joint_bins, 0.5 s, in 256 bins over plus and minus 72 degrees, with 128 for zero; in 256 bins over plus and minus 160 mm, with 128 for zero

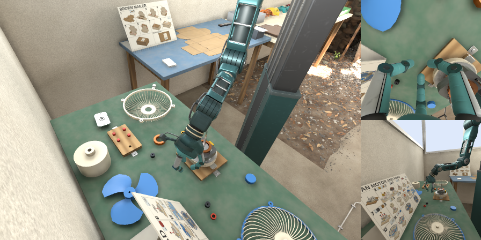R joints -76 4 84 -17 -49 -155, 200 374 850, 2 3 -100, -54 -84 -3, 34, tips 0 -26 153, 21 12 152, -22 12 153. Torso joints 828. Base. Camera 167 792 1479, 11 -71 -69, -98 -20 5

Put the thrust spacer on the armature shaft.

129 131 119 128 134 128 59 128 128 128 128 128 128 128 128 128 128 128 128 128
